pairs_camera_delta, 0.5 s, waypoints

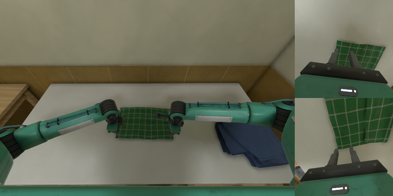R 135 185 735, -1 61 79, 1 -79 61, 37. L -171 177 740, 0 60 80, 2 -80 60, 37. Base. Head 0 49. Camera 1545, 0 -66 -75

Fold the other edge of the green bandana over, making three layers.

R: position x=+4 y=+16 z=-6 rotation rx=-3.6 ry=+0.3 rz=+0.4 | L: position x=-2 y=+17 z=-6 rotation rx=-3.6 ry=+0.0 rz=+0.0 | base forward=+0 left=+0 turn_left=+0.0
